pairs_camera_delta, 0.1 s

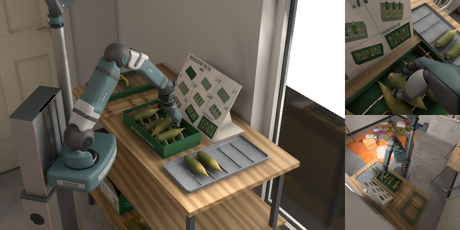R -10 20 2324, -29 34 90, 65 76 -8, 37, tips 17 20 124, 23 72 125, 7 73 125. Base. Camera 2199, 0 -84 -54

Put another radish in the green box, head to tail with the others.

position x=+0 y=+0 z=+0 rotation rx=+0.1 ry=-0.1 rz=+0.1 grip=+3 thumb thumb_x=+1 thumb_y=-1 thumb_z=+0 index index_x=+0 index_y=+1 index_z=+0 middle middle_x=+0 middle_y=+1 middle_z=+0 | base forward=+0 left=+0 turn_left=+0.0
